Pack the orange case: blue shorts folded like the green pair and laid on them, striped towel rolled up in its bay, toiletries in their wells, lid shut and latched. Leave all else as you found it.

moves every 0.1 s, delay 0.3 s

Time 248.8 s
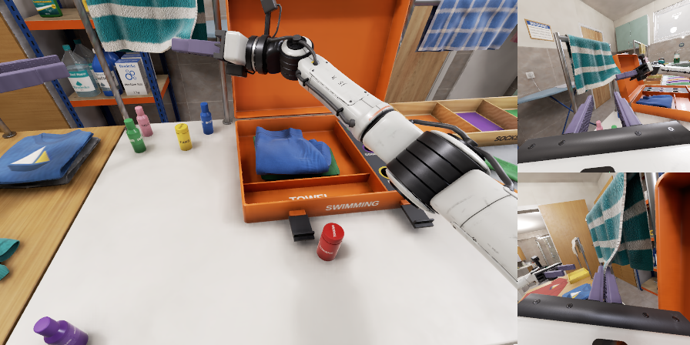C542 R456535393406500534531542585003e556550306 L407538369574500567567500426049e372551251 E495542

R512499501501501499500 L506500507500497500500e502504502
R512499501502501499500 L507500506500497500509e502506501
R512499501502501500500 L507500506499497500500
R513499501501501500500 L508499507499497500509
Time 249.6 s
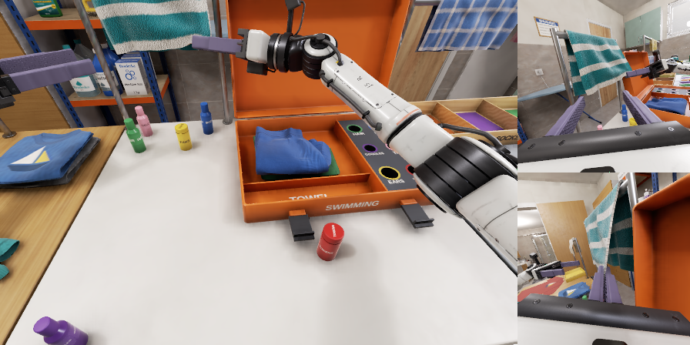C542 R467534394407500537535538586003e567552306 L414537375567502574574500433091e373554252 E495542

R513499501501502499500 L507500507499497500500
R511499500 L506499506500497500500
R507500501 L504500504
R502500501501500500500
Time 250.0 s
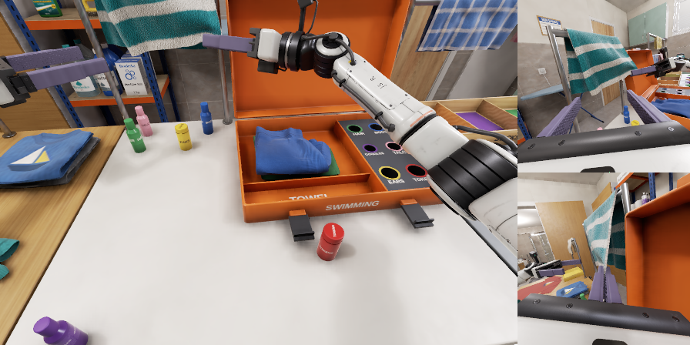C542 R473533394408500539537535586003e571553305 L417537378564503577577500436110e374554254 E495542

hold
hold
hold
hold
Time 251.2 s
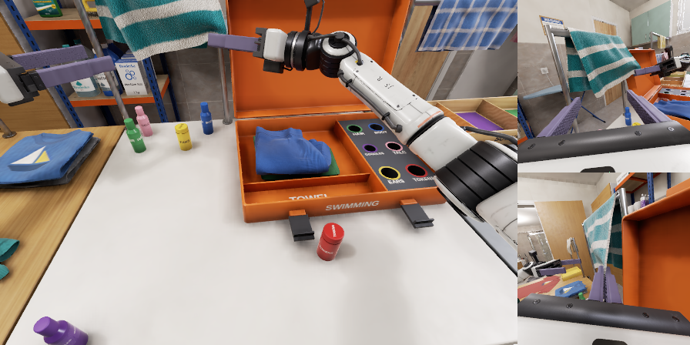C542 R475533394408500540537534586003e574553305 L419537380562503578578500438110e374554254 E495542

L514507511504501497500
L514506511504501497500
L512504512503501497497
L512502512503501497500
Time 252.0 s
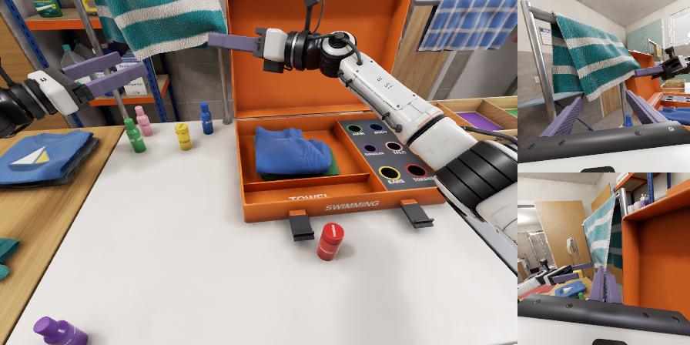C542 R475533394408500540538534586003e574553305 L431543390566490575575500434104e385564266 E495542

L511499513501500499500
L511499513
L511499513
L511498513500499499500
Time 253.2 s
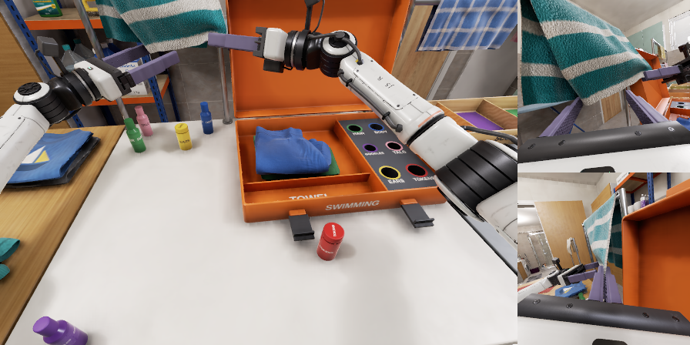C542 R475532394408500540537534586003e574553305 L444541405566486574575500434104e401563281 E495542

hold
hold
hold
hold
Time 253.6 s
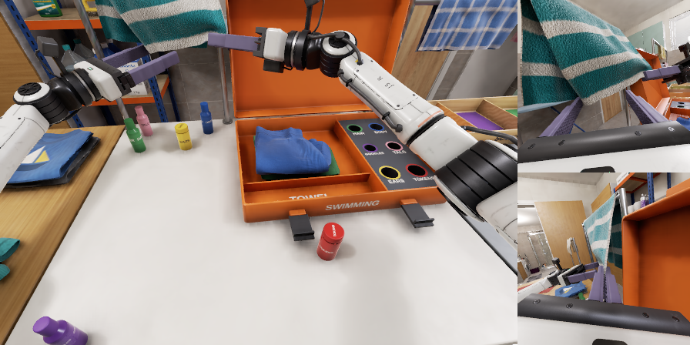C542 R475533394408500540537534586003e574553305 L443541405565486574575500434104e401563280 E495542

hold
hold
hold
hold
L492501495500500500503
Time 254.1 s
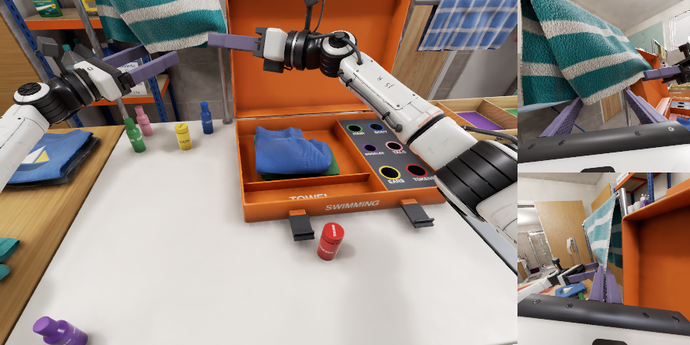C542 R475533394408500540537534586003e574553305 L443541405565486574575500434104e401563280 E495542

L485502491500500500506
L484503490
L488502492500500500509
L490502494
L491502496500501500503
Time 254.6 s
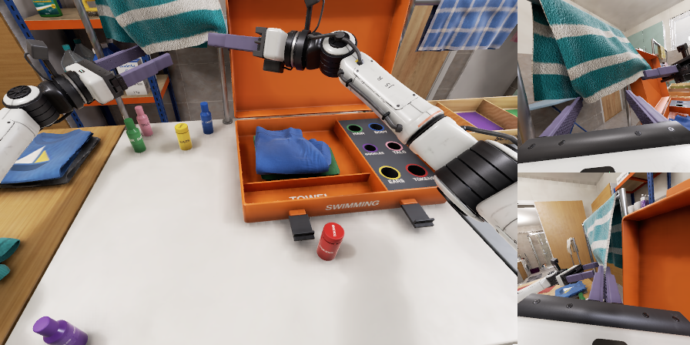C542 R475532394408500540537534586003e574553305 L439542402565486575575500434104e399564278 E495542

L494501497
L497500498
L499500500
L501500502
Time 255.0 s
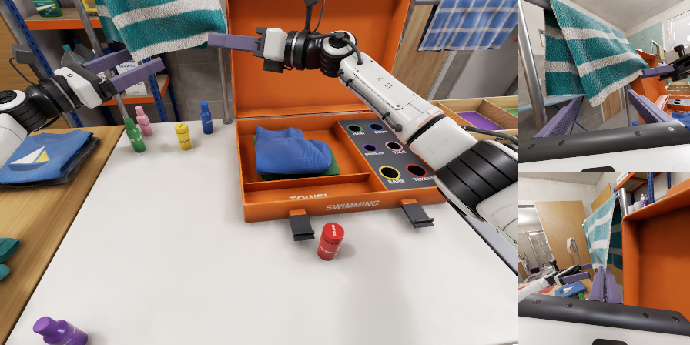C542 R475533394408500540537534586003e574553305 L435543400566487574575500434116e396565276 E495542

L504500504
L505499505
L507499507
L509499509
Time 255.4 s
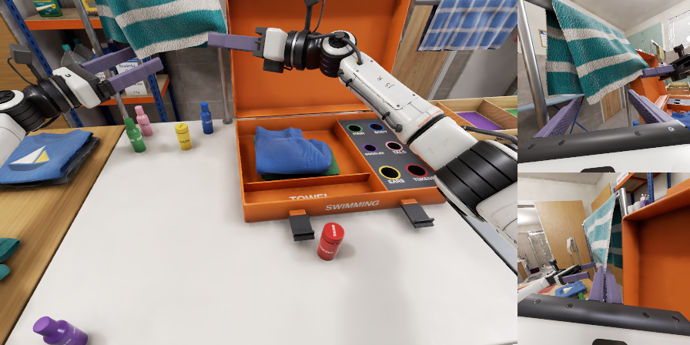C542 R475533394408500540537534586003e574553305 L435543400566487574575500434116e396565276 E495542

L511499511
L511498511
L507499507
hold
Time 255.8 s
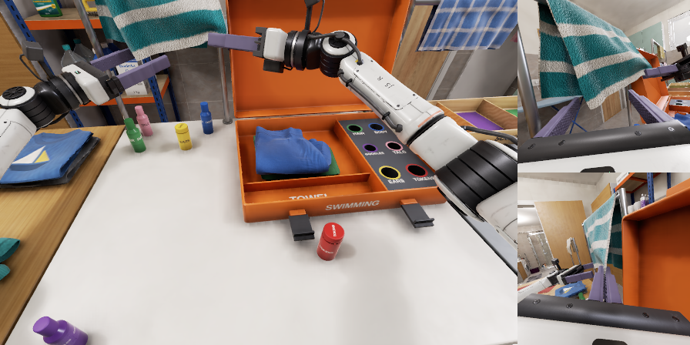C542 R475533394408500540538534586003e574553305 L438543403566486574575500433116e399563279 E495542

L500499500
hold
hold
hold
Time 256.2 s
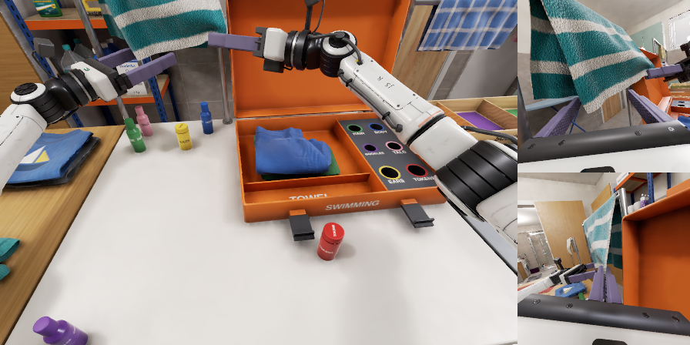C542 R475533394408500540537534586003e574553305 L441542406566487574575500433116e403562282 E495542

hold
hold
hold
hold
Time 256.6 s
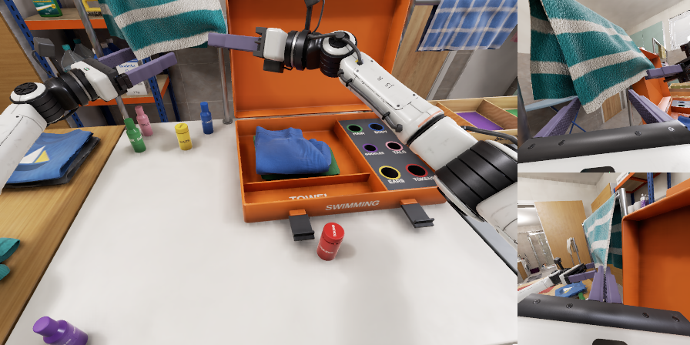C542 R475533394408500540537534586003e574553305 L441542406566487574575500434116e403562282 E495542

hold
hold
hold
hold
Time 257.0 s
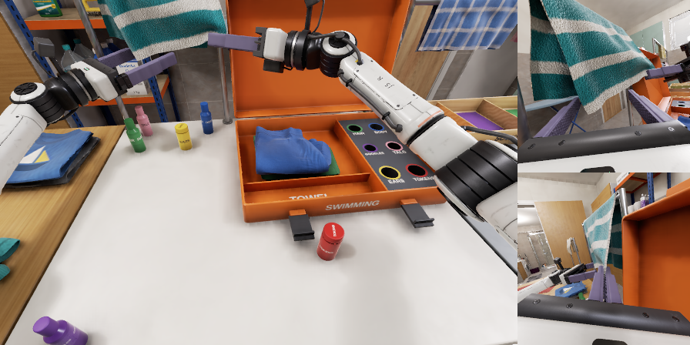C542 R475533394408500540537534586003e574553305 L441542406566487574575500434116e403562282 E495542

hold
hold
hold
hold
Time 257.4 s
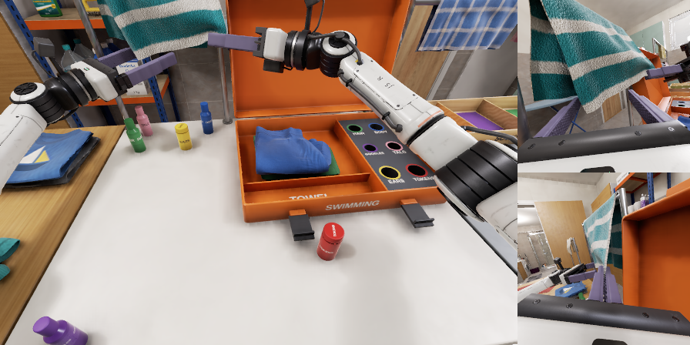C542 R475533394408500540537534586003e574553305 L441542406566487574575500434116e403562282 E495542

hold
hold
hold
hold
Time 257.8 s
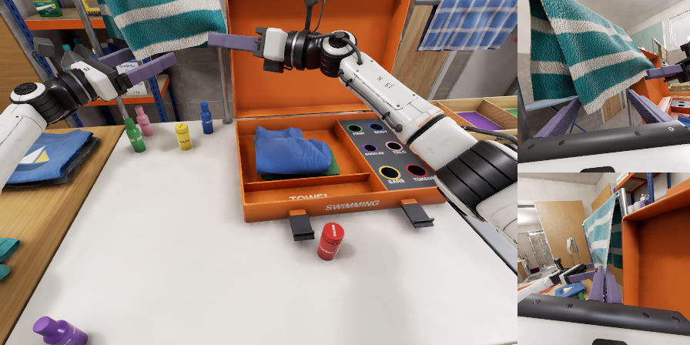C542 R475533394408500540537534586003e574553305 L441542406566487574575500434116e403562282 E495542

Le507506501
Le512510503
Le513510503
Le514509503
Le515508504
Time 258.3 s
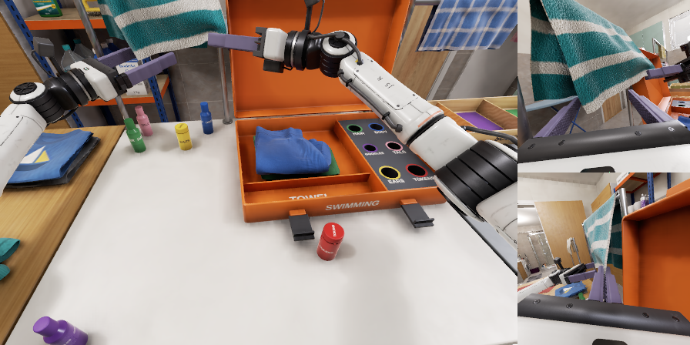C542 R475533394408500540537534586003e574553305 L441542406566486574575500434116e404563282 E495542

Le516507504
L499500501e517505504
Le518504505
Le519503505
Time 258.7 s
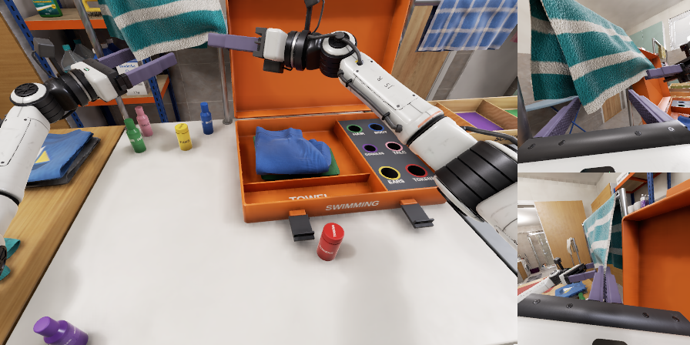C542 R475533394408500540537534586003e574553305 L441542406566487574575500433116e410567284 E495542

Le519502505
Le517500505
L500500500500499500500e517500505
Le518498505
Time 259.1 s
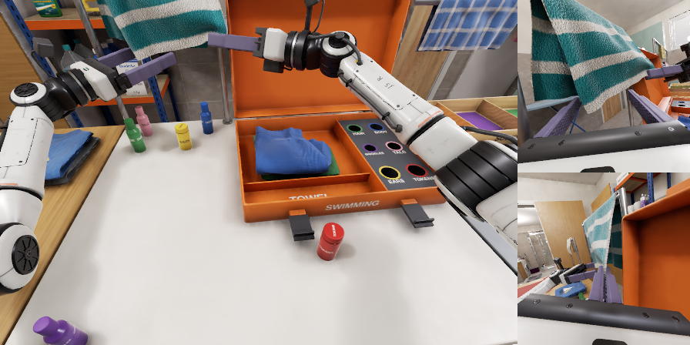C542 R475533394408500540537534586003e574553305 L441542406566486574575500433116e418569286 E495542

Le518494507
Le518492507
Le516492507
Le515490507
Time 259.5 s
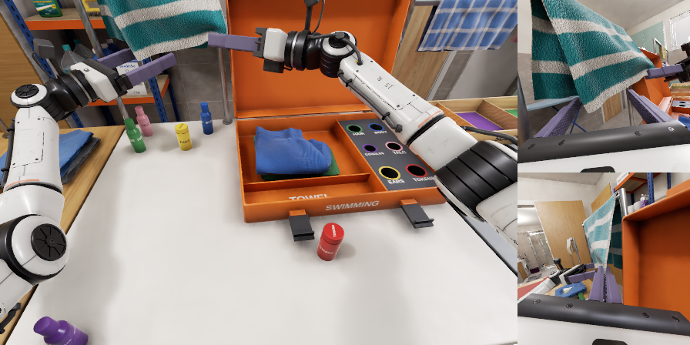C542 R475533394408500540537534586003e574553305 L441542406565486574575500434116e426569288 E495542

Le514488507
L500500501e513486506
Le512485506
Le511484506
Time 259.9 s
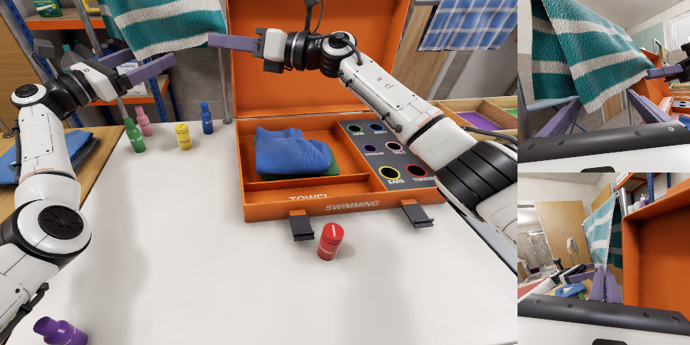C542 R475533394408500540537534586003e574553305 L441542406565486574575500434116e433565291 E495542

Le510484505
Le509483504
L500500500e506485504
Le503491502
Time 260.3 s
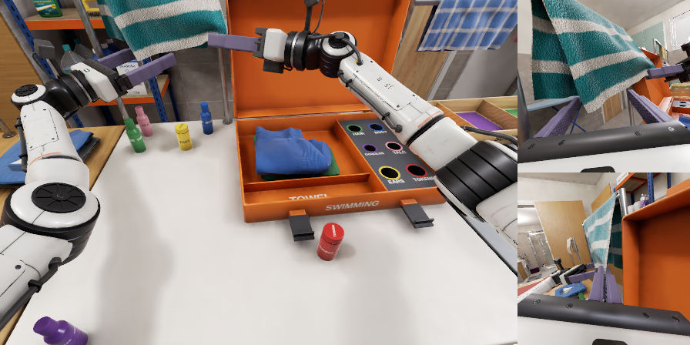C542 R475533394408500540537534586003e574553305 L441542406565486574575500434116e439558294 E495542

hold
hold
hold
hold
